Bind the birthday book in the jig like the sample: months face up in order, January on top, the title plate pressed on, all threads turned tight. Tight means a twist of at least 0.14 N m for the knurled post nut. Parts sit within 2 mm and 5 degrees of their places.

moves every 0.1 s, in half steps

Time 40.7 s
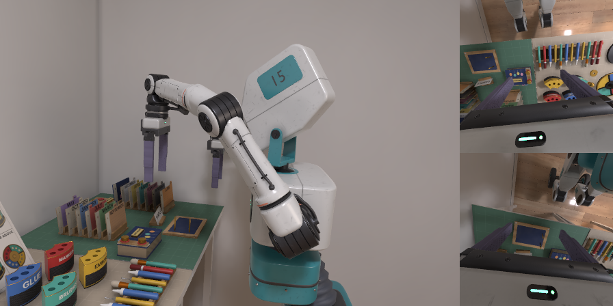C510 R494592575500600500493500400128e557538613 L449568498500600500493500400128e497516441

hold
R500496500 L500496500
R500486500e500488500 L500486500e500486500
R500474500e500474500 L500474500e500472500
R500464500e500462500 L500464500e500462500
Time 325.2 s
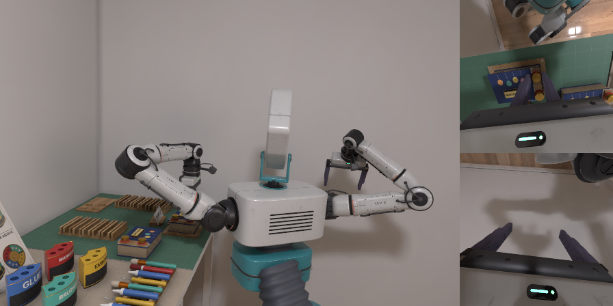C510 R629594603513582555403500523128e673584537 L470627565501600499496499400031e431559500

L500500500498398501500
L500500500500406500500e527474486
L500500500501442502500
hold
L500500500500498500500
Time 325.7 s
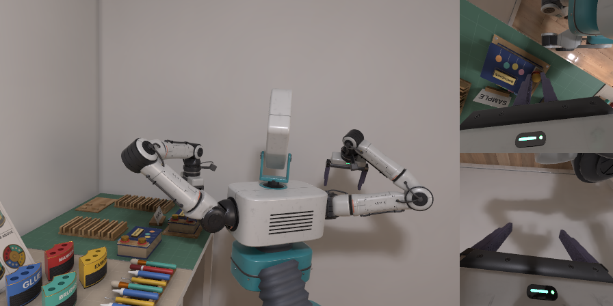C510 R629594603513583555403500523128e673584537 L470627565500600499549499413024e437554498

hold
hold
hold
L500500500500544500500
L500500500500588500500
L500500500502600499500e468536514
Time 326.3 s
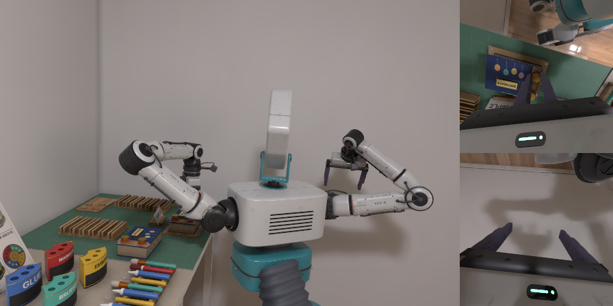C510 R629594603512582555403500523128e673584537 L470627565500600499528499404024e434556499

L500500500502600499500
L500500500500602500500
L500500500500602500500
L500500500499602498500e478526514
L500500500499602498500
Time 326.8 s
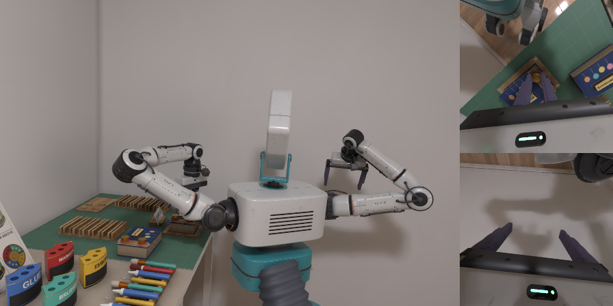C510 R629594603512582555403500523128e673584537 L470627565500600500436500423024e428564503

L500500500502602499500
L501500502502602499500
L501500502500602500500
L500500500500598500500e487518513
L500500500502574499500
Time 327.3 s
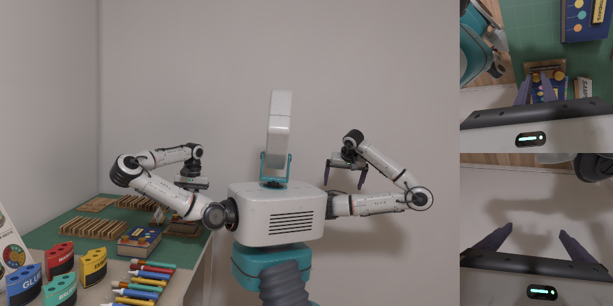C510 R629594603513583555403500523128e673584537 L470627565500600500402500519023e424569506

L500500500499546498500
L500500500499536498500
L500500500500534500500
L500500500502532499500
L500500500500538500500
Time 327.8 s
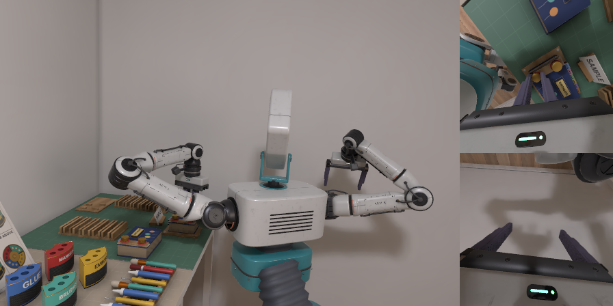C510 R629594603512582555403500523128e673584537 L470627565500600500416500554023e423570507

L500500500500562500500
L500500500500588500500e492514509
L500500500500600500500
L500500500499598498500
L500500500500574497500
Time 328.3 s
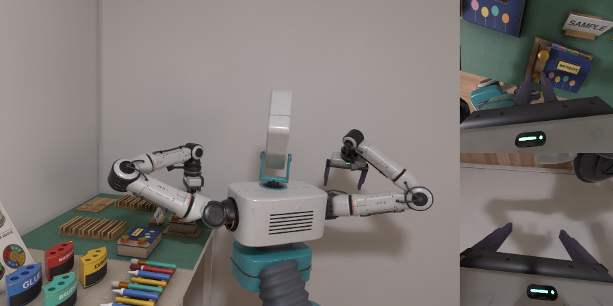C510 R629594603512582555403500523128e673584537 L470627565500600499479500598023e422573509

L500500500502546499500
L500500500500536500500
L500500500500534500500
L500500500500532500500e496508508
L500500500500538500500
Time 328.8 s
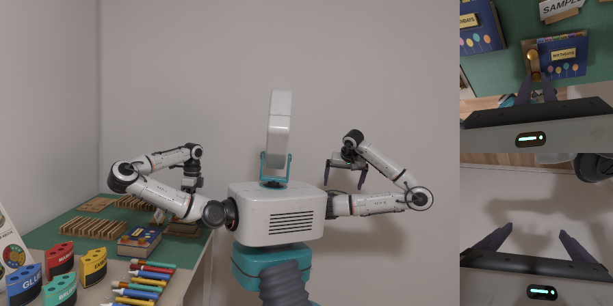C510 R629594603512582555403500523128e673584537 L470627565500600500517500599023e421574509

L500500500500562500500
L500500500500588500500
L500500500500600500500
L500500500502602499500e495516509
L500500500502604499500
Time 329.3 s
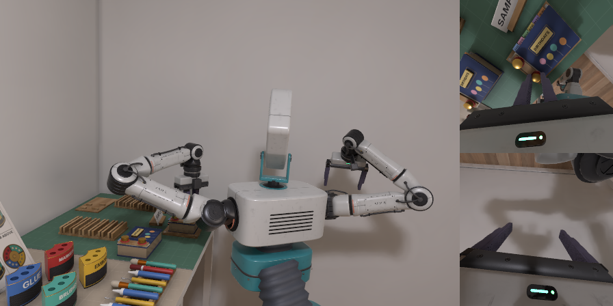C510 R629594603512582555403500523128e673584537 L470627565500600500582500557024e420577511

L500500500499600498500
L500500500500482500500
hold
hold
hold
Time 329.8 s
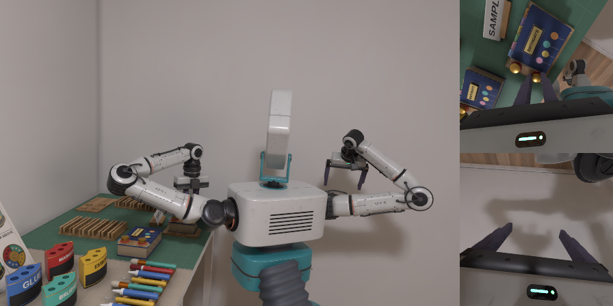C510 R629594603512582555403500523128e673584537 L470627565500600500588500547024e420577511

hold
L500500500500544500500e496510508
L500500500500580500500
L500500500500560500500
hold
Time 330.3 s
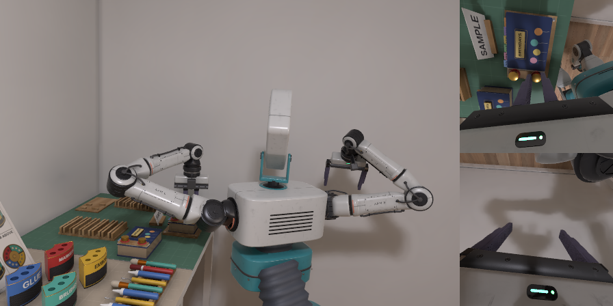C510 R629594603512582555403500523128e673584537 L470627565500600500600500510024e419578512

hold
hold
L500500500500538500500
L500500500500576500500
L500500500500588500500
